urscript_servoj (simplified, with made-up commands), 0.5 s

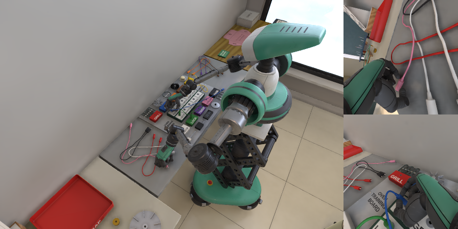R joints 54 23 -81 85 66 -23 45, 456 140 866, -28 66 -70, 91 41 2, 3, tips 19 33 107, 19 57 107, 7 45 62, -10 43 55, -22 42 51. L joints 8 81 -44 120 30 -93 104, 274 459 822, -35 17 -92, -44 -90 0, 14, tips 17 -26 107, 17 -67 107, 6 -44 74, -10 -40 66, -22 -39 59. Torso joints 317. Base. Camera -98 951 1942, 37 -55 -75, -83 -56 0
right: servoj([0.9397, 0.4074, -1.4105, 1.4772, 1.1504, -0.4100, 0.7907])
right: rq_move(247)
right: set_thumb([0.019, 0.033, 0.107])
right: set_index([0.019, 0.057, 0.107])
right: set_middle([0.007, 0.045, 0.062])
right: set_ring([-0.010, 0.043, 0.055])
right: set_little([-0.022, 0.042, 0.051])
left: servoj([0.1428, 1.4109, -0.7715, 2.0864, 0.5212, -1.6294, 1.8173])
left: rq_move(217)
left: set_thumb([0.017, -0.026, 0.107])
left: set_index([0.017, -0.067, 0.107])
left: set_middle([0.006, -0.044, 0.074])
left: set_ring([-0.010, -0.040, 0.066])
left: set_little([-0.022, -0.039, 0.059])
set_torso([0.317])
set_base([0.000, 0.000, 0.0000])

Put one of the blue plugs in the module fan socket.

right: servoj([0.9462, 0.4303, -1.4155, 1.4724, 1.2171, -0.3988, 0.7299])
right: rq_move(255)
right: set_thumb([0.019, 0.041, 0.103])
right: set_index([0.021, 0.048, 0.102])
left: servoj([0.1420, 1.4048, -0.7732, 2.0821, 0.5145, -1.6293, 1.8183])
left: rq_move(218)
left: set_thumb([0.017, -0.027, 0.107])
left: set_little([-0.021, -0.039, 0.059])
